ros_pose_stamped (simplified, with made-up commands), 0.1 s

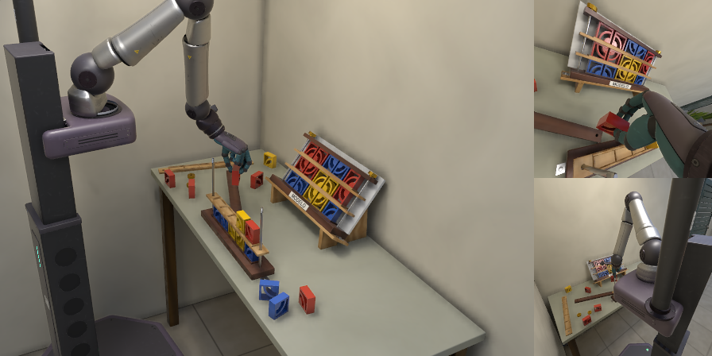R 452 -123 190, 2 -2 -100, 77 -64 3, 18, tips 15 30 124, 24 63 126, 7 64 125, -10 43 56, -22 41 51. Base. Camera -373 -1467 960, 51 73 -45, 83 -56 4
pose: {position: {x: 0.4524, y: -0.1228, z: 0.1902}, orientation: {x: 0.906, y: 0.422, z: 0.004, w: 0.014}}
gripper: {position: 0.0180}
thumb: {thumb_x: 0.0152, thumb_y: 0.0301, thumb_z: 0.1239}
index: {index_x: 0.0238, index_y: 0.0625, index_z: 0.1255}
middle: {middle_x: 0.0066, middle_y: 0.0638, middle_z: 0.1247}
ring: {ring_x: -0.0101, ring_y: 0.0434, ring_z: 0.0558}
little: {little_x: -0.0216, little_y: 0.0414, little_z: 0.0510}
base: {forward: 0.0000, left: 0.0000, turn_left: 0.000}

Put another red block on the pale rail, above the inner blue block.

pose: {position: {x: 0.4184, y: -0.1657, z: 0.1848}, orientation: {x: 0.853, y: 0.522, z: 0.009, w: 0.014}}
gripper: {position: 0.0031}
thumb: {thumb_x: 0.0164, thumb_y: 0.0397, thumb_z: 0.1215}
index: {index_x: 0.0232, index_y: 0.0572, index_z: 0.1237}
middle: {middle_x: 0.0064, middle_y: 0.0602, middle_z: 0.1235}
ring: {ring_x: -0.0104, ring_y: 0.0429, ring_z: 0.0558}
little: {little_x: -0.0212, little_y: 0.0413, little_z: 0.0510}
base: {forward: 0.0000, left: 0.0001, turn_left: 0.000}
